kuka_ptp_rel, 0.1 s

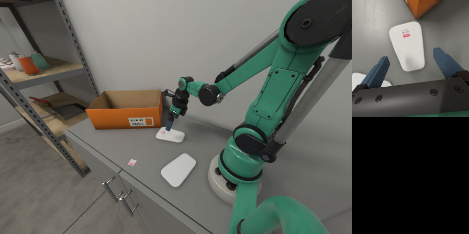R joints 20 -1 139 7 75 150, 267 -73 82, 29 2 -96, 16 -99 3, 76. Camera 45 265 402, 42 -69 -59, -85 -52 0

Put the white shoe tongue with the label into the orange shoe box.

PTP_REL {A1 -0.32, A2 2.69, A3 2.12, A4 0.26, A5 0.83, A6 -0.16}
